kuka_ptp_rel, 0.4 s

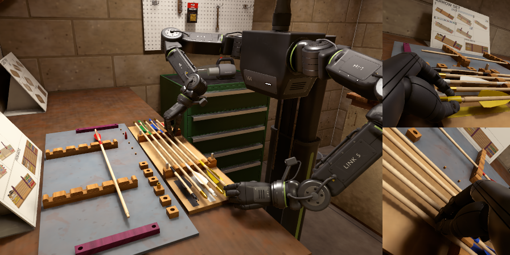R joints 97 28 -122 122 40 -71 111, 454 -60 48, 1 0 -100, 100 0 1, 0, tips 13 38 105, 20 45 106, 5 38 103, -8 34 51, -18 34 46. L joints 75 80 -123 92 42 42 87, 455 329 39, 17 -87 -47, -96 -5 -26, 1, tips 13 -28 104, 14 -47 106, 6 -36 57, -8 -35 52, -17 -33 47. Torso joints 779. Base. Camera 811 831 445, -41 -84 -36, -90 43 1

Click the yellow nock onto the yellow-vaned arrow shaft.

R: GRIP(0.4)
L: PTP_REL {A1 0.02, A2 0.15, A3 0.12, A4 0.45, A5 0.05, A6 -0.34, A7 -0.17}
L: GRIP(0.5)
L: SET_thumb({thumb_x 0.7, thumb_y 1.8, thumb_z 1.1})
L: SET_index({index_x -0.5, index_y -1.9, index_z 0.7})
